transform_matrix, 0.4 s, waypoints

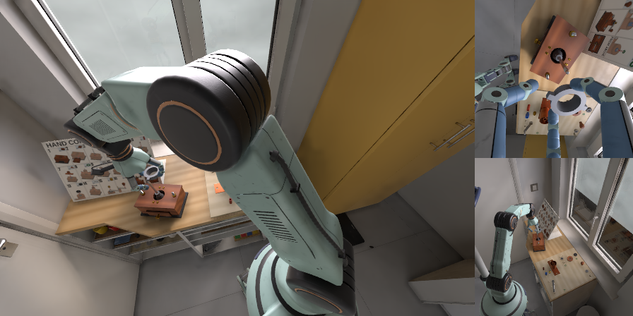R 464 297 259, 9 -7 -99, 84 -52 12, 55, tips 0 -35 147, 32 17 147, -32 17 147. Base. Camera 37 173 733, 57 -31 -76, -48 -88 0
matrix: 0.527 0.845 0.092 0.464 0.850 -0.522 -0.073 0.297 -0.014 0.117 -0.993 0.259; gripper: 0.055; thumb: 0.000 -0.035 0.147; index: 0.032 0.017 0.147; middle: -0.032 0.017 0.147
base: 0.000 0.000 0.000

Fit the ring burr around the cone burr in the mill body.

matrix: 0.537 0.838 0.094 0.469 0.844 -0.533 -0.068 0.333 -0.007 0.116 -0.993 0.257; gripper: 0.040; index: 0.009 0.014 0.141; middle: -0.009 0.014 0.140
